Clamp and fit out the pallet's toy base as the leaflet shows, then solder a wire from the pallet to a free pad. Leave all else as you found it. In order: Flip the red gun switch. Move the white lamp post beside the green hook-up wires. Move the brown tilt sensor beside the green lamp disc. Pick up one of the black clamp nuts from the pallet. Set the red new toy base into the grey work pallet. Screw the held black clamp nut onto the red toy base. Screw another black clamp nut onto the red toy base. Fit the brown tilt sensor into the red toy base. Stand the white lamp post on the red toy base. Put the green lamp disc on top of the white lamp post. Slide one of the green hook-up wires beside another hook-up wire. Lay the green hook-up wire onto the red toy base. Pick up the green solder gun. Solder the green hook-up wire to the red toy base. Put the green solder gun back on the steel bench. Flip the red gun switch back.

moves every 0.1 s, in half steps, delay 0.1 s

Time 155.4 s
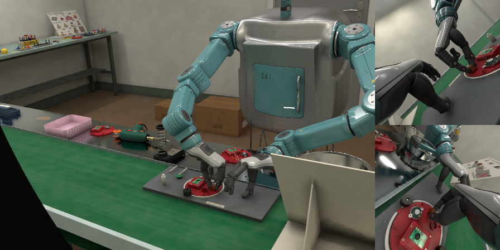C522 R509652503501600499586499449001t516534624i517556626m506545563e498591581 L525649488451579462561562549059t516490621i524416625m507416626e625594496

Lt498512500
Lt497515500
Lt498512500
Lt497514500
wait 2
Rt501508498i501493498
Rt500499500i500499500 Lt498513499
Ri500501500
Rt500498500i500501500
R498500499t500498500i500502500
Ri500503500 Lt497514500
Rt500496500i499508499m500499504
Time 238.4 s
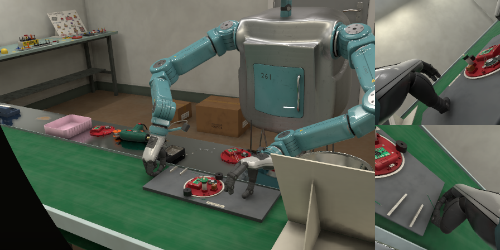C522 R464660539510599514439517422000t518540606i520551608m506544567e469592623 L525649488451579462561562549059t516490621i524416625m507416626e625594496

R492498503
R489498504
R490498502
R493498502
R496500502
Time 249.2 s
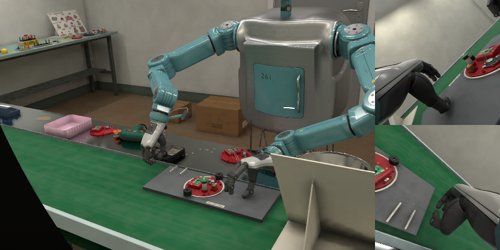C522 R464648539509599510434514426001t518535606i518559608m506543574e466588625 L525649488451579462561562549059t516490621i524416625m507416626e625594496

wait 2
R500512500
R500528500
R498538499
R498538499
R500532497
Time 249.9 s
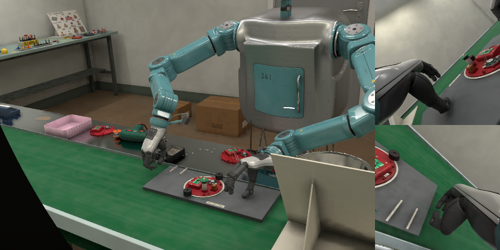C522 R463654539509599511434514426001t518535606i518559608m506543574e467590625 L525649488451579462561562549059t516490621i524416625m507416626e625594496

R500528500
R500522500
R498516499
R498510499
hold
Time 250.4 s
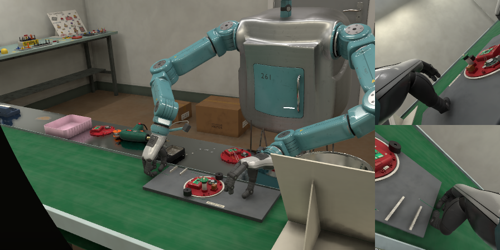C522 R463660539509599511434514426001t518535606i518559608m506543574e469593624 L525649488451579462561562549059t516491621i524416625m507416626e625594496

R501502498
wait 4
Rt500501500i500498500
Rt500504500i501495500
hold
Ri501495500
Rt500502500i500496500
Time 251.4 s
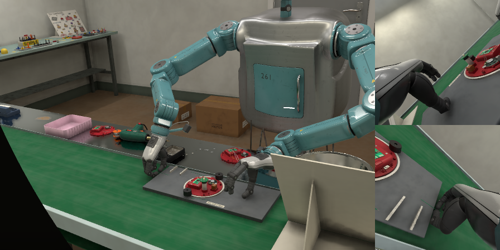C522 R463660539509599510434514426000t518538606i519555608m506543574e469593624 L525649488451579462561562549059t516491621i524416625m507416626e625594496

Rt500503500
Rt500501500i500499500 Lt499513499
Rt500500499i500498499m500500499
Rt501502498i501496498m500500497
Lt499514500
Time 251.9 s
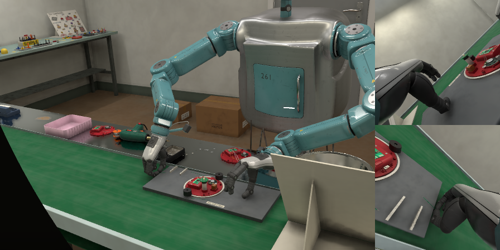C522 R463660539509599510434514426000t518539607i519552608m507543574e469593624 L525649488451579462561562549059t516490621i524416625m507416626e625594496

Rm500500497
Rt500503499m500500497 Lt499512500
Ri500497498m500500497 Lt498514500
Rm500500497
R500500500m500500497 Lt499514499
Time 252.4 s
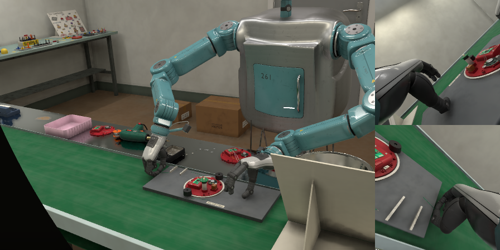C522 R463660539509599510434514426000t518540606i519551608m507543569e469593624 L525649488451579462561562549059t516490621i524416625m507416626e625594496

R511486499499502502500e496490505 Lt499513499
R525468498495504503500m500500497e493486508
R545468500491506508500m500501498 Lt498514500
R564484500489508512500 Lt499512500
R564496500489508512500 Lt498514500
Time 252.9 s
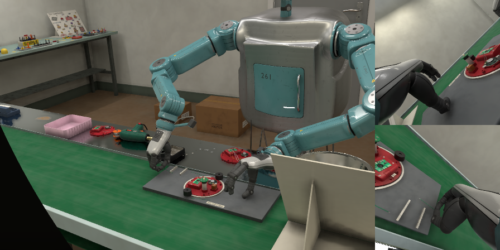C522 R469655539506600506432509428000t518540606i519551608m507544565e468592625 L525649487451579462561562549059t516491621i524416625m507416626e625594496

R549498498491506508500
R528500498
Lt498514499
hold
hold
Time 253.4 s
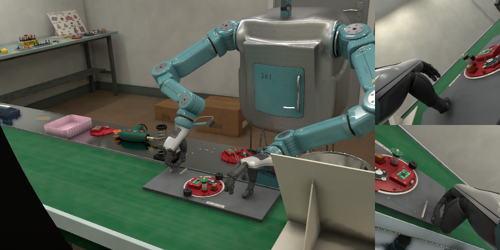C522 R480654539500600500428500430000t518540606i519551608m507544565e470596625 L525649488451579462561562549059t516490621i524416625m507416626e625594496

hold
Lt499512500
Lt498514500
Lt499512500
Lt498514500
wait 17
R498506499498500499500
R498510499497500497500
R498514499497500495500
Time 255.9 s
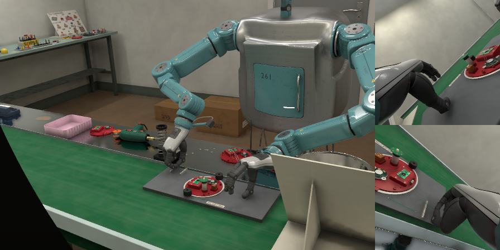C522 R479655539501600499428500430000t518540606i519551608m507544565e470596625 L525649488451579462561562549059t516491621i524416625m507416626e625594496

R498514499497500495500
R498514499497500495500
R497510497497500495500
R497506497
hold
